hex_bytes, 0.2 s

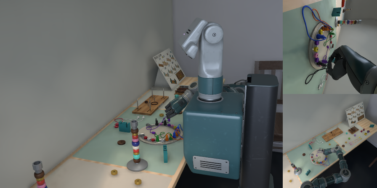R 106 634 1468, -67 66 34, -45 1 -89, 0, tips 17 38 107, 19 50 108, 7 44 67, -10 42 60, -22 40 54. Base. Camera 699, -2 32 95, 100 6 0

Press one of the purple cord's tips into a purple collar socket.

800800800800800800FEE800800800800800800800800800800800800806800811800800800
